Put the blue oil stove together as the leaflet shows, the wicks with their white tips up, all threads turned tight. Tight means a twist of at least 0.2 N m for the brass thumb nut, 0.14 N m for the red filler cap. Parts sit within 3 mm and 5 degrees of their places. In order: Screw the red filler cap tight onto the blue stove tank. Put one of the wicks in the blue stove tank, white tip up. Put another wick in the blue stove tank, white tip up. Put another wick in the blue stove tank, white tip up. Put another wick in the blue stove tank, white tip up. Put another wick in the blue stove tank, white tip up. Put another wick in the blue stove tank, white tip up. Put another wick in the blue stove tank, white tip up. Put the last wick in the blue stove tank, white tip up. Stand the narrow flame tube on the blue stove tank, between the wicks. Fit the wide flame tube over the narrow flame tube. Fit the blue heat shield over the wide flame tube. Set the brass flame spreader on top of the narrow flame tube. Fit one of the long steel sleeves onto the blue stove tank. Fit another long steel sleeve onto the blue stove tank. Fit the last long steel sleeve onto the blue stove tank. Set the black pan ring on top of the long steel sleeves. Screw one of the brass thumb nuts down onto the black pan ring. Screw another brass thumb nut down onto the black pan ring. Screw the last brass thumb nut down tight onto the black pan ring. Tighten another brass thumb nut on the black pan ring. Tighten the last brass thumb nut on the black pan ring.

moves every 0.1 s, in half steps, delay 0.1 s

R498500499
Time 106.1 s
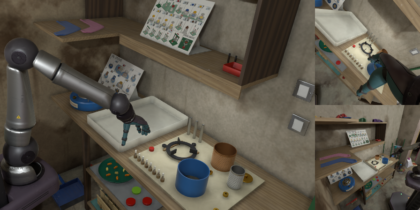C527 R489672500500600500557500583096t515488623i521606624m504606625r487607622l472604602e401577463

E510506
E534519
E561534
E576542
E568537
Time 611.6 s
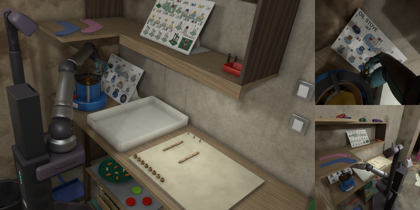C527 R416697729500600500566500575017t512530624i524561625m507562625r490543556l478541551e389649618

R500496497500512500500
R500498497500512500500
R500498497500512500500t517535483i497483493m498484492
R500498497500512500500
R500496497500510500500
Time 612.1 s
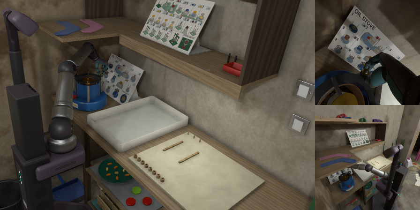C527 R416697729500600500572500570017t512530624i524562625m506562625r490543556l478541551e388651619

R500498497500500500500
Rt517535483i497482492m501486493
hold
hold
hold
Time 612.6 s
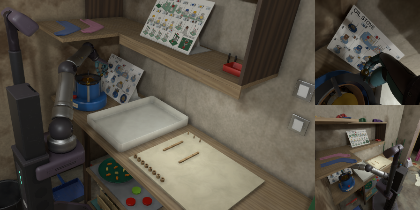C527 R416697729500600500572500569017t514530624i524562625m506561624r490543556l478541551e388651619

R500498497500500500500
hold
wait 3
R499498499t509519494i498490497m499492497
Rt499500500i500499500m500499500
R497498500t500498500i500502500m500502500
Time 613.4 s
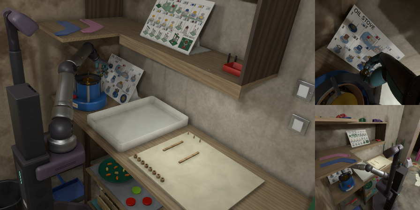C527 R416697729500600500572500570018t514529624i524562625m507561625r490543556l478541551e388651619

Rt501497500i500504500m500504500
R497498497501502501500t502491500i500511500m500511500r500499502l500499502
Rt503489499m500512500r500497503l501497503
Rt502493500m500508500r500498506l501498505
Rt501498500m500502500r500499504
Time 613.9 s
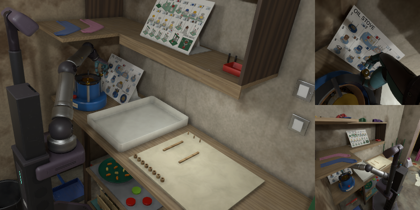C527 R416696729500600500572500569040t515518624i524573625m507574625r490541558l478539553e388651619

Rt500501500i499501500
Rr500500502l500500502
Rr500500502
Rr500500502l500500502
R500486497t500501500r500500502
R498468496r500500502l501500502
R493458493500494500500r500500502
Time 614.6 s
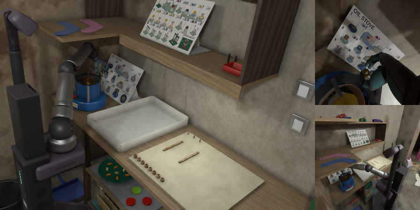C527 R416696729500600500572500569041t515519624i523574625m507574625r490540564l478539558e388651619

R480462492500486500500
R464474488500474500500
R453482489500464500500
R449484488501458499500
R450486486501456499500
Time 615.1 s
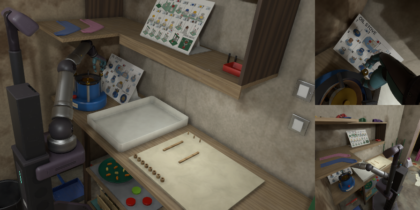C527 R411690728500600500563500577040t516519624i523574625m507574625r490540566l479539560e388647616

R451488487500454500500
R453488489500454500500
R456490489500454500500
R457492487500454500500
R457492487501454501500
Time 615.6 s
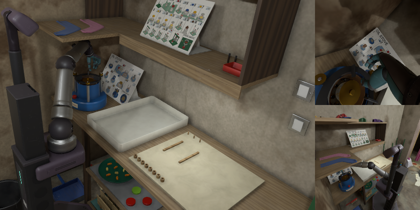C527 R400688726500600500534500594040t516519624i523574625m507574625r490540566l479539560e389640610

R459494489501452501500
R459496489501454501500
R459498489500454500500
R457498487500454500500
R457498487500454500500
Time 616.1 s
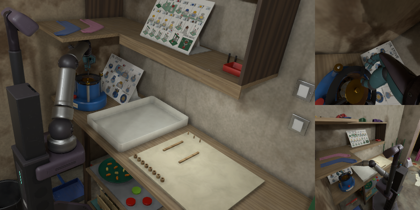C527 R391687725500600501500499600040t516519624i523574625m507574625r490540566l479539560e394637608

R457500487500454500500
R457502487500454500500
R454506487500452503500
R453508486500452503500
R450512486499454501500
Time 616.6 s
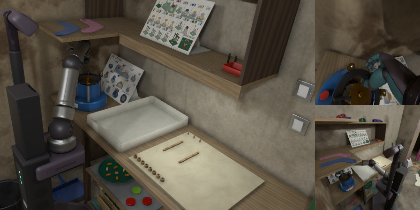C527 R382687722500600501466500594040t516519624i523574625m507574625r490540566l479539560e399638609

R450514486500456500500
R454518487500464500500
R467522488500474500500
R480526492500486500500
R490532493
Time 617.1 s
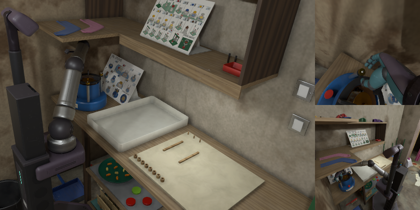C527 R372691720500600500439500580040t516519624i523574625m507574625r490540566l479539560e401641612

R496528496
hold
hold
R500500497
hold
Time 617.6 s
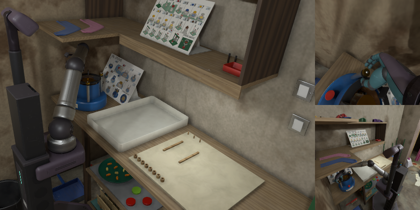C527 R371696720500600500437500578040t516519624i523574625m507574625r490540566l479539560e401642612

hold
R500498500
R502498504
hold
hold
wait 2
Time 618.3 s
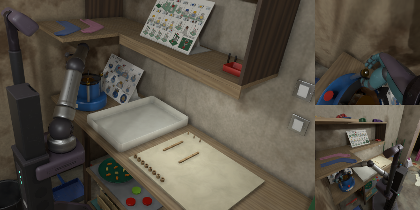C527 R371696721500600500437500578040t516519624i523574625m507574625r490540566l479539560e401643613

Rt499504500i500496500m500496500
hold
Rt500504500i500496500m500496500
Rt500503500i500496500m500496500
Rt500503500i500496500m500496500
Rt500503500i500496500m500496500
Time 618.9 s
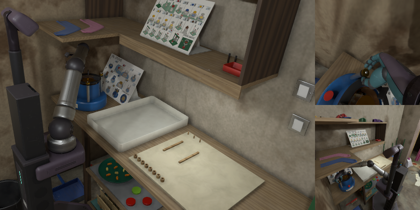C527 R371696721500600500437500578029t515524624i523568625m507568625r490540566l479539560e401643613

Rt500503500i500496500m500496500
Rt500503500i500496500m500496500
Rt500503500i500496500m500496500
Rt500499500i500495500m500496500
Rt500506499i500497499m500498499l500500499
Rt502520494i499492497m499492496r500500497l500500498
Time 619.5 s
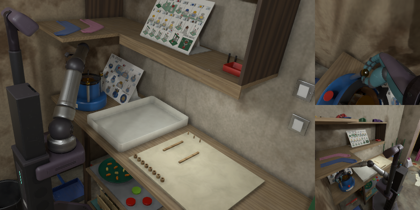C527 R371696721500600500437500578022t515526624i524563626m507562625r490540566l479539560e401643613

Rt504532487i498486494m499487493l501500497
Rt504533486i497484494m499486493r500500497
Ri497483493m499485493r500500497l501500497
Rr500500497
R500498497501506501500t505532487r500500497l500500498
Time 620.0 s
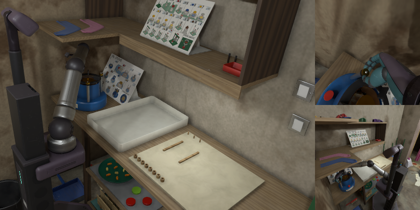C527 R371696721500600500437500578017t514530624i523562625m506561624r490540562l479539556e401643613

R500498497501514501500r500500497l500500498
R500496497500522500500
R500498497500528500500r500501498l500501498
R500496497500530500500
R500496497501530499500
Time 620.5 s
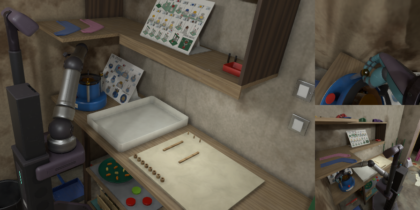C527 R371696721499600500448500585017t512530624i524562625m506561624r491541558l479540553e399641611

R500496497500530500500t508532486i497484494r499501498l500501499
R500496497500530500500
R500496497500530500500
R500498497501530499500t509532486r500502499l500501499
R500496497501526499500
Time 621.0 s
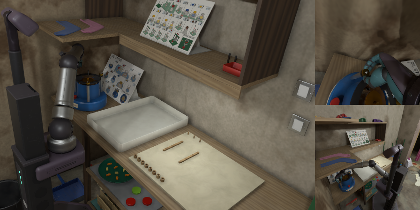C527 R371696721499600500468500595017t512530623i523562625m506562624r490542556l478541551e394637608

R500496497501520499500
R501496499500514500500
R501496499500512500500t511533486
R501496499500512500500
R500496497500512500500
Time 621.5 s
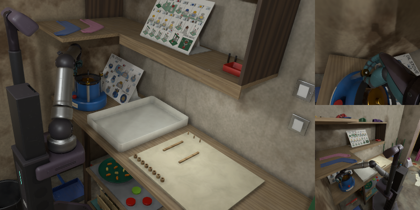C527 R371696721500600500480500598017t512530624i523561625m506562624r490543556l478542551e390636606

R500498497500510500500
R500498497500510500500
R500496497501510499500
R500496497501512499500t512533486
R500496497500512500500
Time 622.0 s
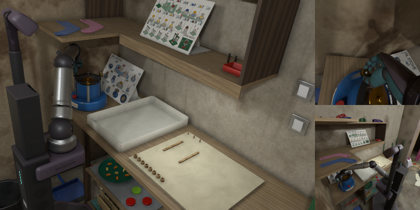C527 R371696721500600500487500599017t512530624i523561625m506562624r490543556l478542551e388636606

R501496499501512501500
R500498497500512500500
R500496497500510500500
R500498497500510500500
R500496497500512500500t513533486i498483494
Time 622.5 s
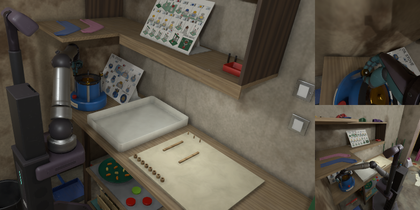C527 R371696721500600500494500600017t512530624i523562625m506562624r490543556l478542551e386636605

R500496497500512500500
R500496497500512500500
R500498497500512500500
R500498497501512499500t514534485m499484493
R500498497501512499500
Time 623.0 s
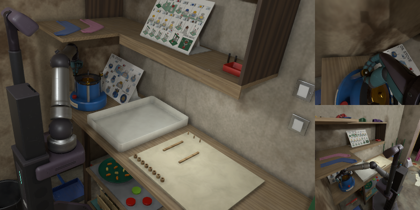C527 R371696721500600500502500600017t512530624i524561625m506562625r490543556l478542551e384636605

R500498497500510500500
R500498497500510500500
R500498497500512500500
R500498497500516500500
R500498497500522500500
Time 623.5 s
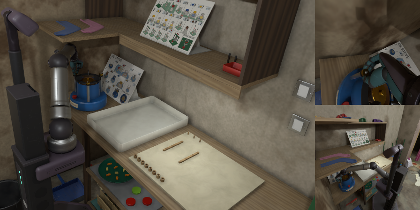C527 R371696721500600500509500600017t513529624i525561625m505561625r490543556l478542551e382636605

R500498497500500500500t514534485i496482493
hold
hold
hold
hold
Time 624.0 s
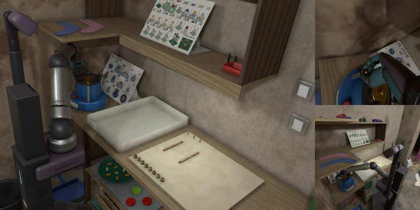C527 R371696721500600500509500600017t515529624i525561625m505561625r490543556l478542551e382636605

Rt512533486i496483493m500486493
Rt506516495i498492497m501493497
Rt499500500i501500500m501500500
Rt500498500i500502500m500502500
Rt501496500i500504500m499504500
Rt502490500i500512500m499512500r500498502l500499502
Rt502490500i499512500m501511500r500499504l500499503
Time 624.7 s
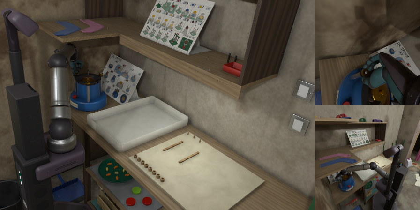C527 R371696721500600500510500600025t514525624i525565625m505565625r490543556l478542551e382636605

Rt501495500i499507500m501507500r500498507l501498506
Rl500500504
Rt500501500m501500500r500500504l500500502
Rt500501500r500500502l500500502
R500484497r500500502
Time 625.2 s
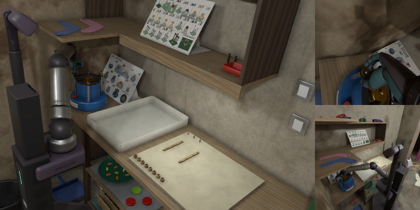C527 R371696721500600500510500600041t515518624i524574625m506575625r490541563l478540556e381636605

R500464497
R515452495500494500500r500500502l501500501
R537456493500486500500r500499501
R565466495500476500500l501500501
R585474503501466501500
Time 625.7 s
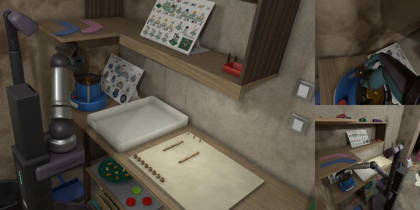C527 R375690720500600500505500600041t515519624i524574625m506574625r490540566l479540559e384635604

R594480505501460501500l500499501
R593488500500456500500
R584492483500454500500
R574496465500454500500
R556500446500454500500
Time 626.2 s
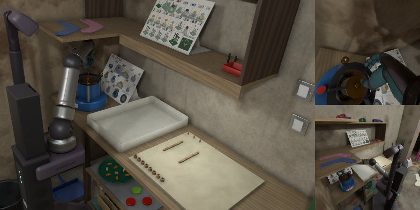C527 R394687720500600500475500597041t515519624i524574625m506574625r490540566l479539560e400635606

R540504431500454500500
R524506421500454500500
R514506415500456500500
R505508409500456500500
R498510402500454500500
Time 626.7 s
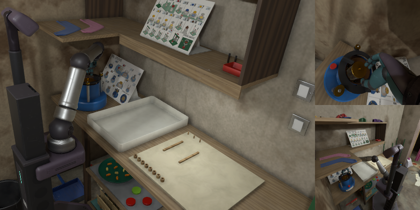C527 R401688705500600500445500583041t515519624i524574625m506574625r490540566l479539560e412630597

R495510405500458500500
R494510410500464500500
R498514429499474501500
R503520456499482501500
R505526480
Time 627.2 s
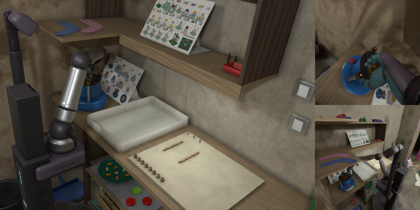C527 R400691687500600501424500565041t515519624i524574625m506574625r490540566l479539560e416624586

R504532493
R501526496
hold
hold
hold
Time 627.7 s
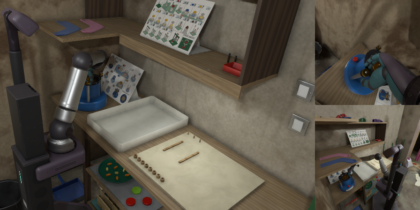C527 R401696686500600500423500563041t515519624i524574625m506574625r490540566l479539560e417624586

Rt500501500i500499500m500499500
Rt500504500i500495500m500495500
Rt500504500
Rt500504500i500495500m500495500
Rt500503500i500495500m500495500
Rt500503500i500495500m500495500
Rt499503500i500495500m500495500
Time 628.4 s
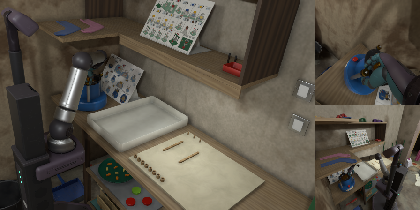C527 R401696686500600500423500563029t516524624i524568625m506568625r490540566l479539560e417624586

Rt499504500i500495500m500495500
Rt500504500i500494500m499500500
Rt500504500i499499500m500501500
Rt501507498i499496498m500495498
Rt502517495i498490496m500490496r500500497l501500498
Rt502520494i498487496m500488496
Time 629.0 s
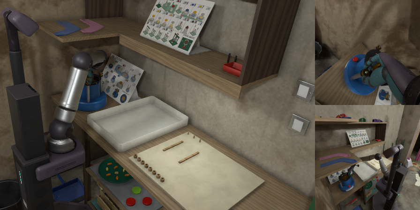C527 R401696686500600500423500563020t515529624i524563625m506564625r490540566l479539560e417624586

Rt502522492i498487495m499488495r500500497l501500497
Ri498487496r500500497l501500497
R500498497501506499500t501522492r500500497
R501498499501516499500r500500497l500500498
R500498497500524500500r500500497l500500498
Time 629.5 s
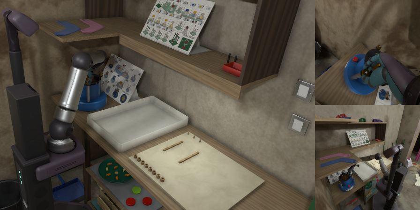C527 R401696686500600500424500565018t515530624i524561625m506563625r490540561l480539555e417624586

R501498499500528500500
R501498499500528500500t503525491i497487495m500487494r500501498l500501498
R503498497501530499500t504524492i497488496m500487495
R503498497501530499500t505527490i497487495m500486494
R503498497500530500500t506530488i497485494m499484493r499501499l500501499
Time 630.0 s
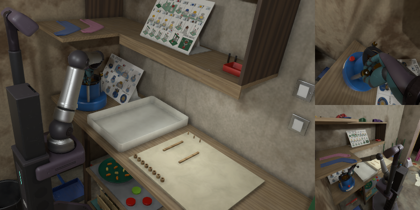C527 R400696686500600500438500579017t513529624i524560625m506563625r491540558l479540552e414622582

R504498498500530500500t506532487m499483492
R504498498500530500500t507531487r500501499l500501499
R504498498501530499500r500502499l500501499
R504498498501530499500
R503498497500532500500
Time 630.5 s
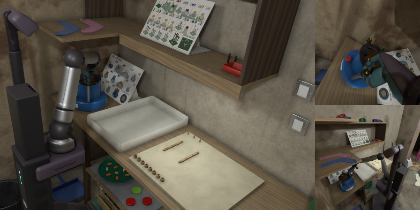C527 R400696686500600500456500590017t512530624i524560625m507564625r490542556l478541551e410620578

R504498498500532500500
R504498498500532500500t509531487m498482492
R504498498500530500500
R504498498501530499500
R506498497501530499500t511531486m498481491
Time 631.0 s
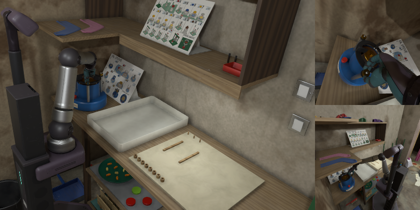C527 R400696686499600500477500597017t511530623i524559625m507564625r490543556l478542551e405618576

R506498497500528500500
R506498497500522500500
R506498497499516499500
R506498497499512499500
R506498497499512499500
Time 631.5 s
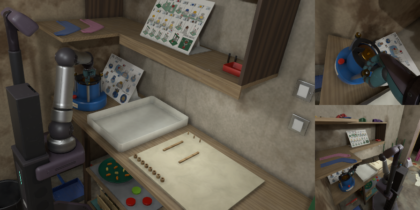C527 R400696686500600500492500600016t512530623i524559625m508564625r490543556l478542551e402618574

R506498497500512500500t512531486m497480490
R506498497500512500500
R506498497500512500500
R506498497500512500500
R506498497500512500500
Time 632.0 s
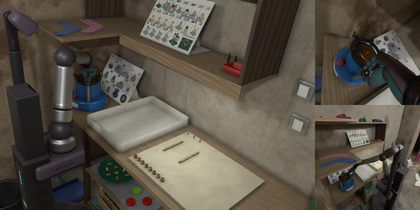C527 R400696686500600500499500600016t514531623i524559625m505564625r490543556l478542551e400617574

R506498497500512500500
R506498497499512499500
R503496497500512497500t509530487i496485494m500482492
R504496498501512499500
R504496498500512500500
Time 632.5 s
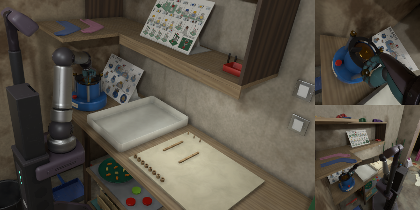C527 R400696686500600500507500600016t514531623i524560625m504563625r490543556l478542551e399617574

R506498497500512500500
R506498497500512500500
R506498497500512500500
R506498497500512500500
R506498497499512499500
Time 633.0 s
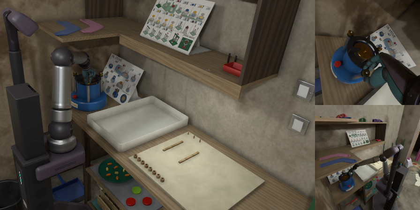C527 R400696686499600501514500599015t513531623i524560625m504563625r490543556l478542551e397617574

R506496497499512499500
R506498497500512500500
R506498497500512500500
R506498497500512500500
R506498497499514499500
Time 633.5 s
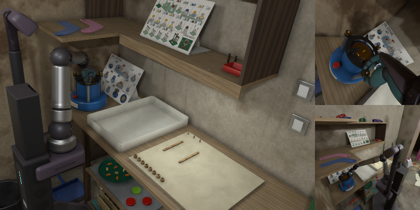C527 R400696686499600501521500598015t513531623i524560625m504563625r490543556l478542551e396617574

R506498497499514499500
R506496497500512500500t512530487i496484493m501482491
R506496497500512500500
R506498497500512500500
R506498497499514499500
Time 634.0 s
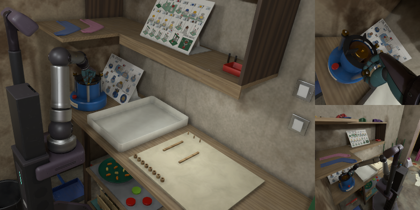C527 R400696686499600501528500596016t512531623i524560625m504563625r490543556l478542551e394617574

R507498496499514499500
R507496496499514499500
R500498497500496500500
hold
hold
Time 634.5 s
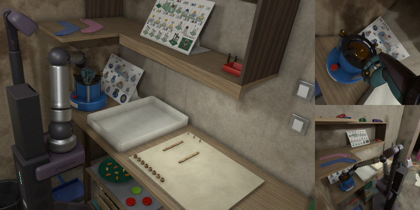C527 R400696686500600500531500595016t512531623i523559625m504564625r490543556l478542551e393618574

hold
hold
Rt508517495i498491497m501489496
Rt501502500i500499500m500499500
Rt500498500i500502500m500502500
Rt500497500i500504500m500504500
